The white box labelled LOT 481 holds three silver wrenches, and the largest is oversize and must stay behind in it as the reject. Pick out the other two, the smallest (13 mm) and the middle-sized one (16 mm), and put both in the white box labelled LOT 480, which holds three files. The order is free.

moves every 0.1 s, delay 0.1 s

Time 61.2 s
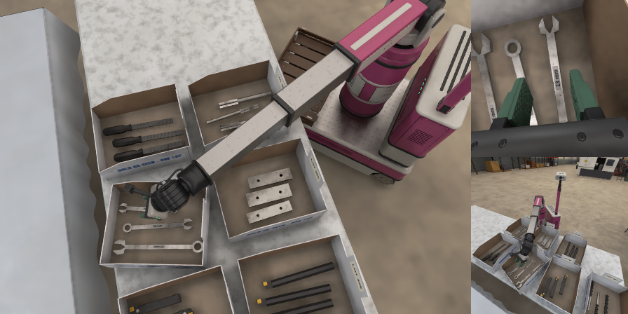C568 R427786322442581503505500600048e474746338

R501521501
R500513501
R500508501
hold
hold
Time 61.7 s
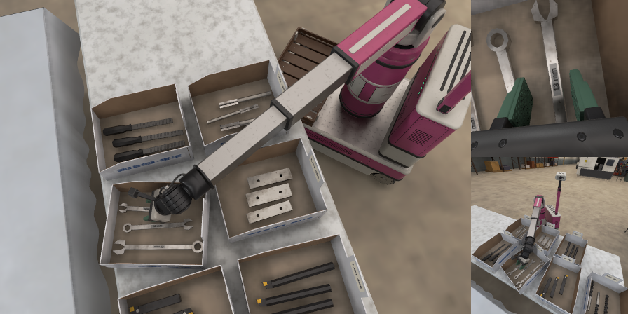C568 R427793322442581503505500600048e474753338

R500498501500500500460
R500498501500500500460
R500498501500500500460
R500498501500500500463
hold
hold
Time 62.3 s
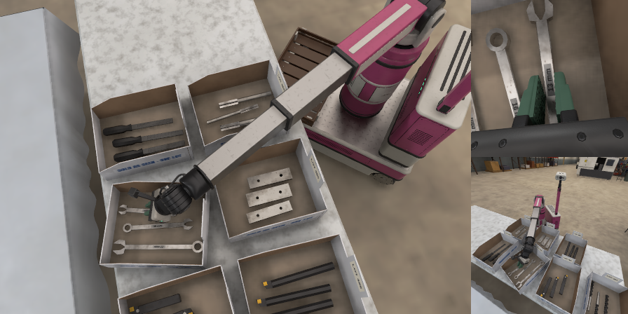C568 R427793322442581503505500600015e474753338

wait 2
R500487501
R500473500
R500457501
R500446501
R499442504499498500500
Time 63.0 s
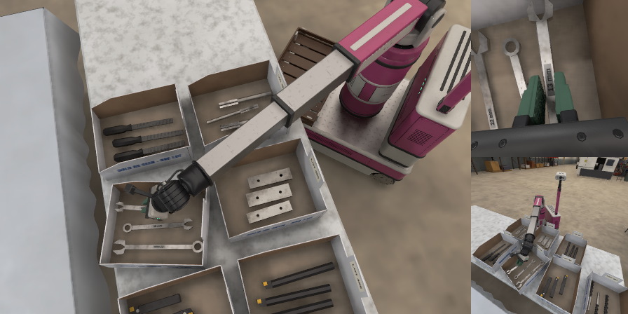C568 R427778322442581503505500600015e474739338

R497445508499497500500
R494460519499492497500
R491476529500487494500
R488487536500483493500
R489492536499482493500
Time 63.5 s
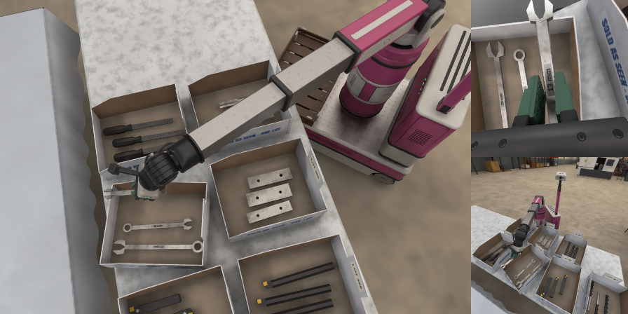C568 R423760333449586493487501599015e467721352

R488496536498482494500
R489497535498482495500
R489498535497482496500
R489498535496482497500
R488497535496481498500
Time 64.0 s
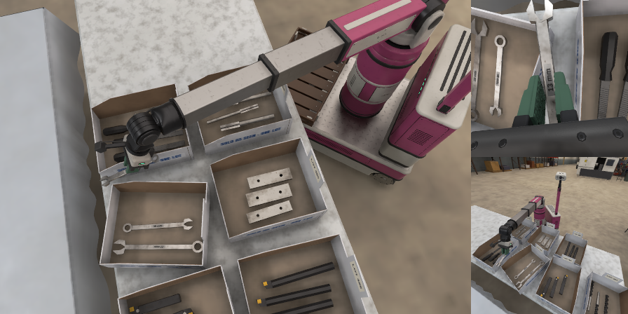C568 R416760351463589473455508589015e456720377

R488497535495481499500
R489497535494482500500
R489498535493482502500
R488498535493483503500
R488499535493483504500
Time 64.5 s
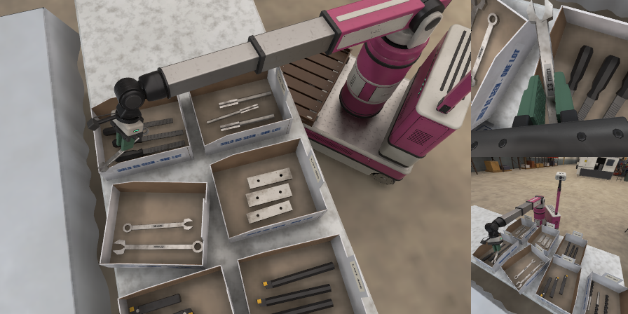C568 R410759369475585453428516567015e444721403

R488502535492484505500
R489505534493487505500
R492508526496493503500
R495509516498497501500
R497505508
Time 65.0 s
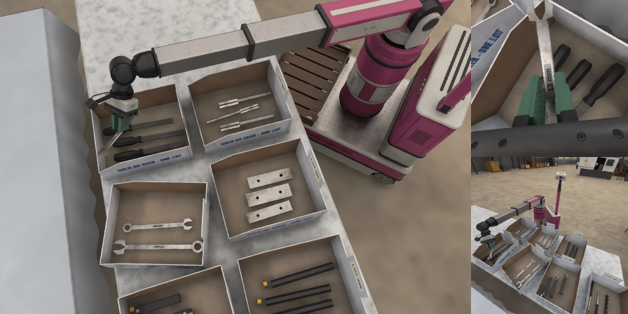C568 R404763383480578441415517550015e437728421

hold
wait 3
R501498500
hold
R501498500
hold
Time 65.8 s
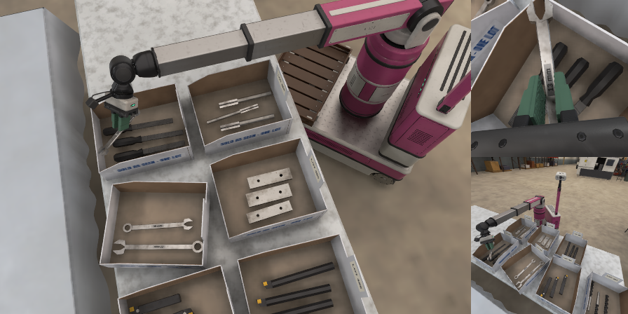C568 R404764384481578441415517550015e437728421

hold
hold
R500509502
R500521503
R500531502
R500534501
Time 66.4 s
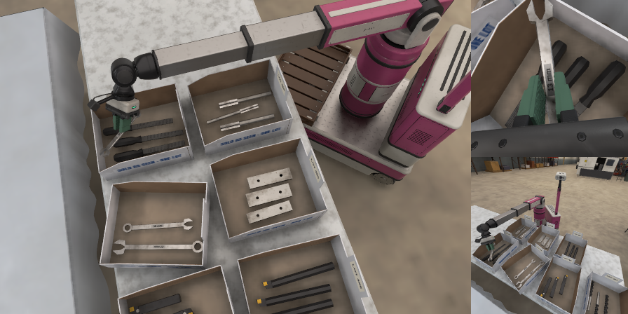C568 R404770384480578441415517550015e437736422

R501531501
R501525501
R501515501
R500509501
R500504501
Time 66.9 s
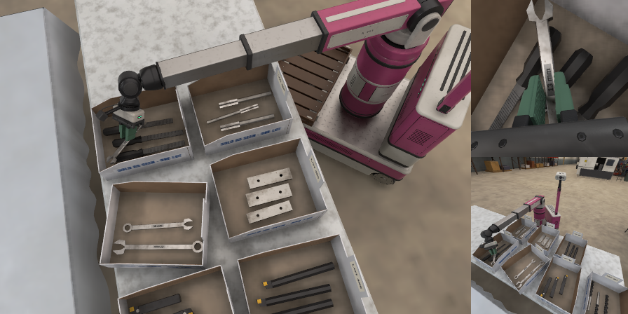C568 R404784384481578441415517550015e437747422

R500501501500500500514
R500498501500500500512
hold
hold
hold
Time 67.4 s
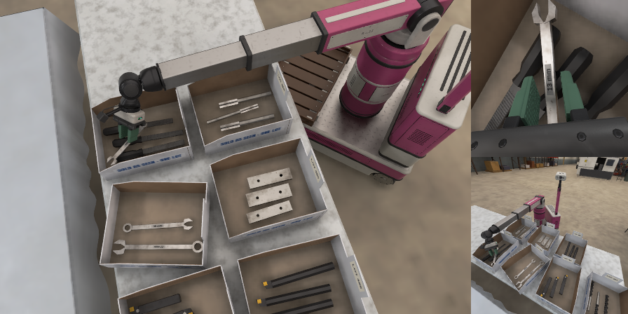C568 R404785384481578441415517550027e437748422

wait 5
R500499501
hold
hold
hold
R500487501
R500473501
R500458501
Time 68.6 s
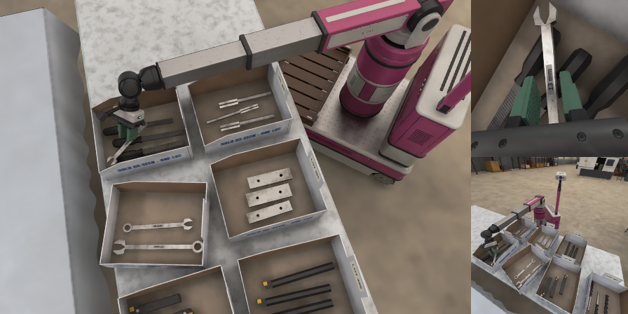C568 R404780384480578441415517550027e437743422

R501451498500500499500
R506456484502503498500
R511469468504507496500
R514483458505511493500
R515491456507513491503
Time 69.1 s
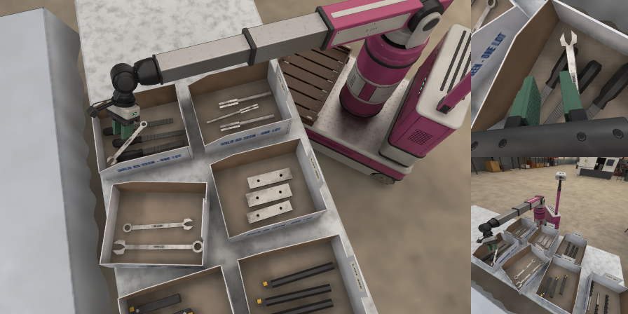C568 R408762373480582447421519559027e441725409

R515497456508515492500
R515499456508516493500
R515500456507516493500
R515499456507516494500
R514499456507517496500
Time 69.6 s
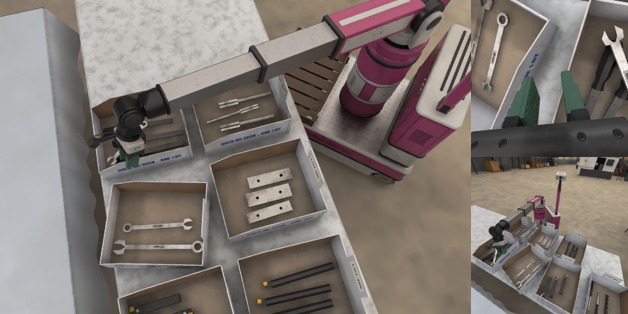C568 R417762349479592466445517581030e448721378

R514499457507518497503
R514499457507518498500
R514498457506518500500
R514500458505518501500
R514503459505517501500
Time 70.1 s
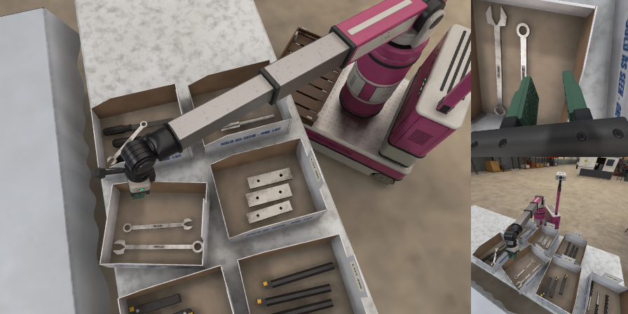C568 R425762326472595485475507597033e458719348

R513508461505516501500
R512513464505513502500
R508515476503508501500
R504514489501503500500
R502507497
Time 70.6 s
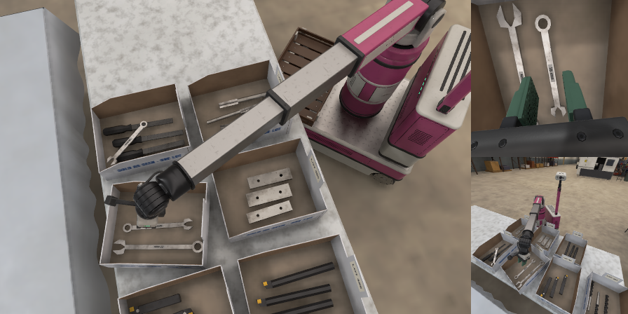C568 R430770311468595498495500600033e464726328

R501501500
R500498501500500499500
hold
R499498501500500500500
R499500501
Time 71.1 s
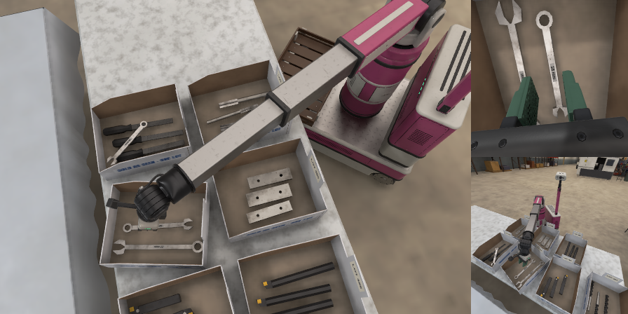C568 R430770310469595498494500600033e464726328

R498508501500500501500
R497517500
R497527500500500501500
R498533501
R500532501
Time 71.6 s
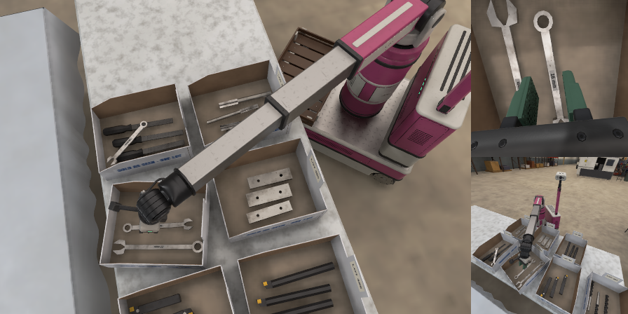C568 R429782310467595498494500600033e463737328

R501529501
R500522501
R500517501
R500511501
R500505500
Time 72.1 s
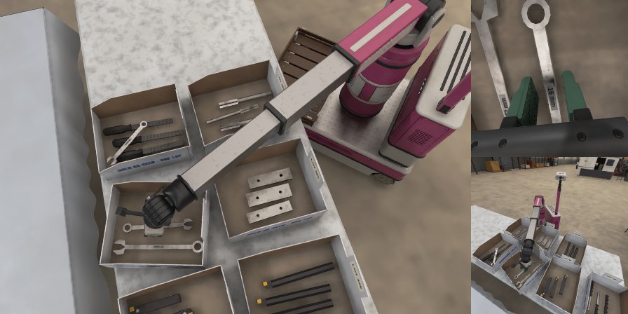C568 R429794310467595498494500600033e463748328

R500501501
R500499501500500500467
hold
hold
hold
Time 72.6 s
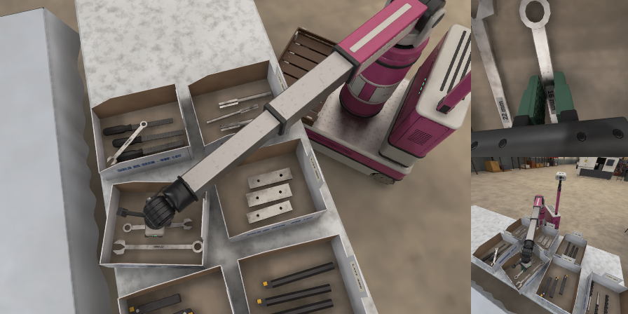C568 R429795310467595498494500600015e463749328

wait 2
R500486501
R500472501
R501457501
R500448502
R499443507498498500500
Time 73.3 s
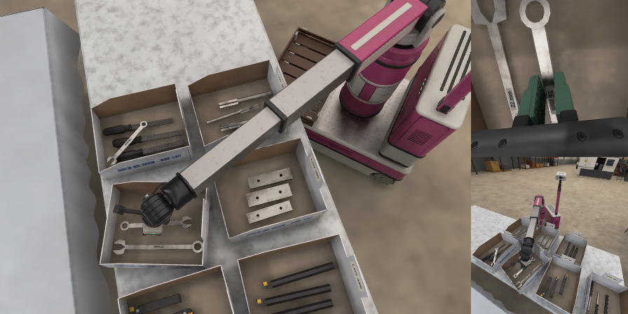C568 R429782310467595498494500600015e463734328

R498448516497495499500
R498462530497490497500
R496477542496485495500
R495488550495483494500
R496493551495482494500
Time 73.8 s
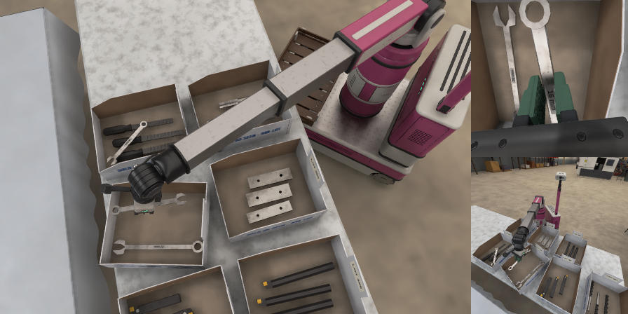C568 R427762324474596488477506597015e458719349

R496496552494482495500
R495497552493483496500
R495498552493483497500
R495498551493483498500
R495498551492483499500
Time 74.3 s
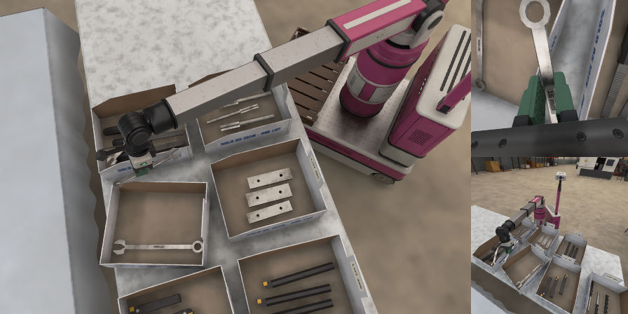C568 R424762351489595471448520583015e450719382

R495497550491483500500
R495498550490484501500
R494500550490485502500
R494504549490487502500
R495508545492490502500
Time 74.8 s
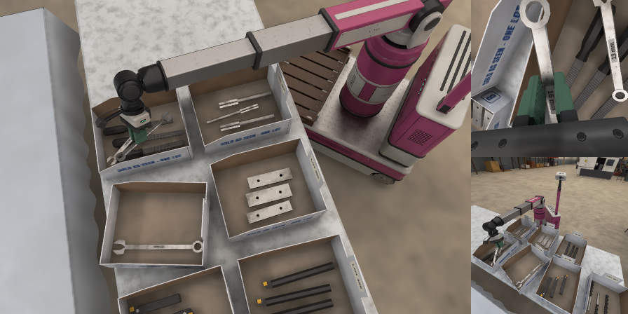C568 R420762377499588453426531560015e443723413

R497511531496494501500
R499512516499498499500
R500507506
hold
R500498501500500500500
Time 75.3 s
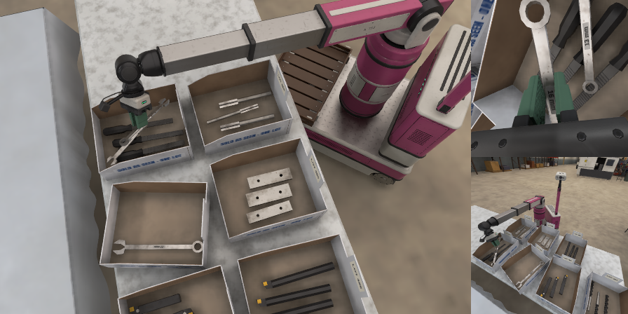C568 R419768388503585448422535552015e441729423

hold
R500499501
R500508501
R500519501
R500528501
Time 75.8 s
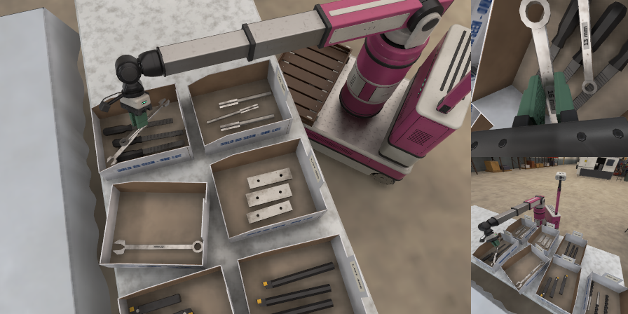C568 R419771389503585448422535552015e441733423

R501532501
R501529501
R501524502
R500515501
R500508501
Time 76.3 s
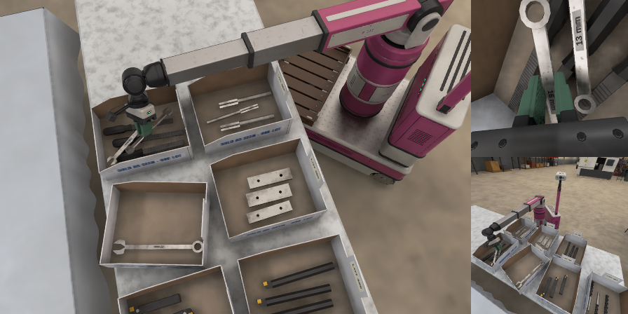C568 R419786389503585447422535552015e441746423

R500503501
R500501501500500500514
R500499501500500500512
hold
hold
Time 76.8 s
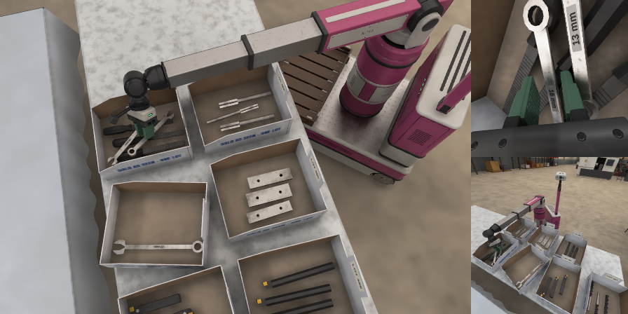C568 R419788389503585448422534552029e441747423

hold
hold
R500489501
R500478501
R500464501
R500455500500500500516
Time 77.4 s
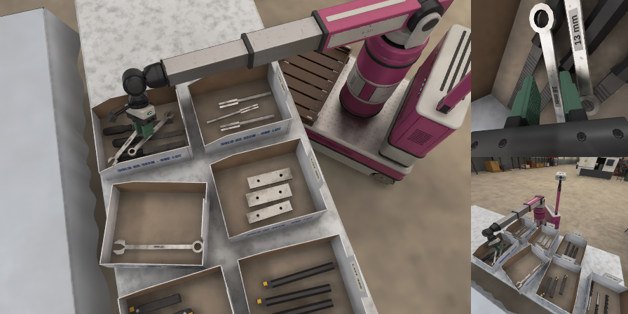C568 R419782389503585448422535552027e441740423

R500449501501502501500
R500449501502505502530
R499449502504508503500
R498450502506511504503
R498453502506512504500
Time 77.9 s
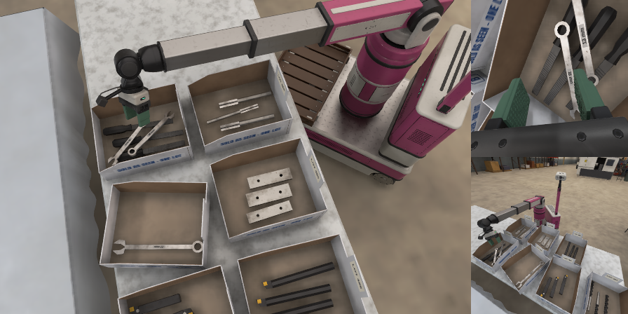C568 R418756389495588452426529560060e444715421

R499459502505510503500
R499470502503506503500
R500481501501503502500
R500490500
hold
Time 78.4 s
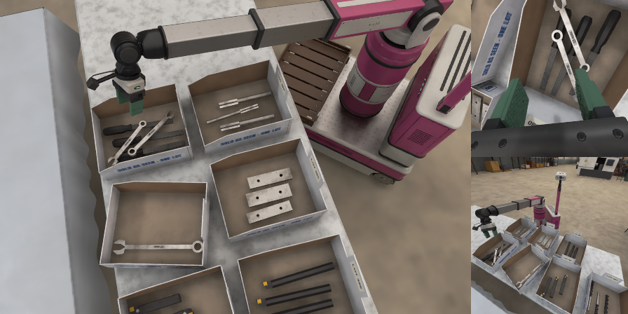C568 R418740390485590459433521571060e448702419

hold
hold
hold
hold
hold
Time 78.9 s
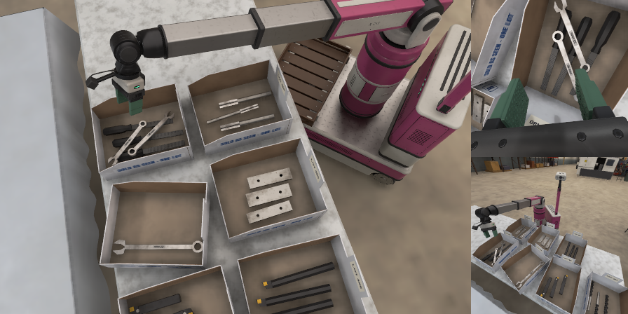C568 R418740389485590459433521571060e448702419

hold
hold
hold
hold
hold
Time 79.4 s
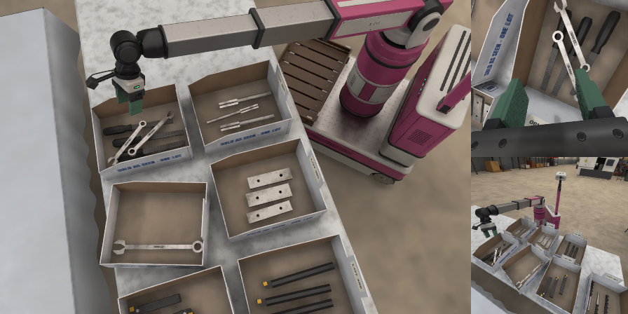C568 R418740389485590459433521571060e448702419

done
